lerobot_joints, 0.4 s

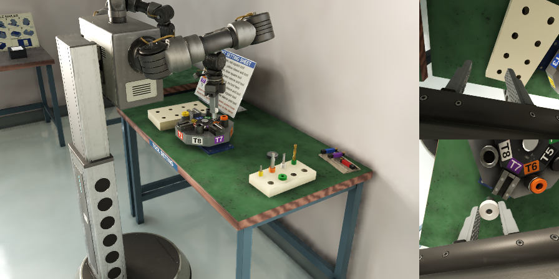R joints 103 15 -110 127 -70 1 72, 393 -115 208, 0 0 -100, 78 62 0, 32. L joints 114 57 -122 118 -74 6 -33, 440 399 232, 0 0 -100, -3 -100 0, 58. Torso joints 814. Base. Camera -513 -1501 889, 48 75 -45, 84 -54 0
{"right_j1.pos": 103.3, "right_j2.pos": 15.1, "right_j3.pos": -109.6, "right_j4.pos": 127.1, "right_j5.pos": -69.7, "right_j6.pos": 0.6, "right_j7.pos": 71.7, "right_grip.pos": 29, "left_j1.pos": 114.2, "left_j2.pos": 57.3, "left_j3.pos": -121.9, "left_j4.pos": 118.1, "left_j5.pos": -74.2, "left_j6.pos": 6.2, "left_j7.pos": -33.5, "left_grip.pos": 53, "t1.pos": 814.2, "forward.pos": 0.0, "left.pos": 0.0, "turn_left.pos": 0.0}

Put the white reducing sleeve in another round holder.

{"right_j1.pos": 98.5, "right_j2.pos": 2.6, "right_j3.pos": -109.9, "right_j4.pos": 123.7, "right_j5.pos": -69.0, "right_j6.pos": -3.6, "right_j7.pos": 80.6, "right_grip.pos": 0, "left_j1.pos": 114.0, "left_j2.pos": 57.2, "left_j3.pos": -121.9, "left_j4.pos": 118.2, "left_j5.pos": -74.0, "left_j6.pos": 6.0, "left_j7.pos": -33.3, "left_grip.pos": 53, "t1.pos": 816.0, "forward.pos": 0.0, "left.pos": 0.0, "turn_left.pos": 0.0}
